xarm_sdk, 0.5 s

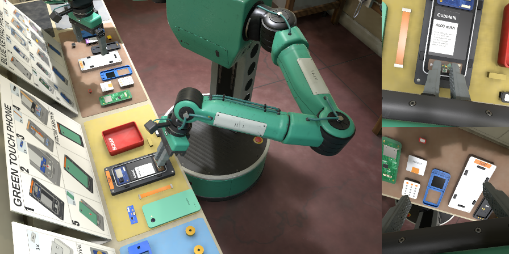R 437 -245 946, 0 0 -100, 0 -100 0, 110. L 599 195 839, 36 -22 -91, -50 -86 0, 14. Base. Camera 1032 636 1680, -52 -40 -75, -61 79 1
right.set_servo_cartesian([436.9, -244.9, 946.4, -179.9, 0.1, 0.0])
right.set_gripper_position(850)
left.set_servo_cartesian([598.8, 194.7, 838.9, 179.8, -25.0, -30.2])
left.set_gripper_position(111)
base.move(0.0, 0.0, 0.0)

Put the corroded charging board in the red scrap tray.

right.set_servo_cartesian([436.8, -245.0, 946.4, -179.9, 0.1, 0.0])
left.set_servo_cartesian([598.7, 194.3, 835.4, 179.8, -25.0, -30.2])
left.set_gripper_position(80)
base.move(0.1, 0.0, 0.0)
